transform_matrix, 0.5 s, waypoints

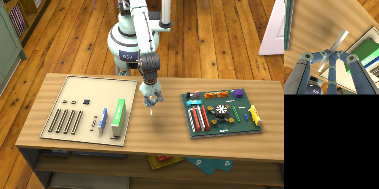R 601 157 153, 0 -1 -100, 9 -100 1, 1, tips 0 -11 145, 4 5 145, -6 6 143. Base. Camera 1472 231 1176, -67 -8 -74, -8 100 -4
matrix: 0.996 0.091 0.001 0.601 0.091 -0.996 -0.010 0.157 0.000 0.010 -1.000 0.153; gripper: 0.001; thumb: 0.000 -0.011 0.145; index: 0.004 0.005 0.145; middle: -0.006 0.006 0.143
base: 0.000 0.000 0.000

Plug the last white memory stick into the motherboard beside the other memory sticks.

matrix: 0.999 0.054 -0.004 0.596 0.054 -0.999 -0.005 0.281 -0.004 0.004 -1.000 0.146; gripper: 0.056; thumb: 0.000 0.028 0.111; index: -0.036 -0.021 0.090; middle: 0.033 -0.019 0.094
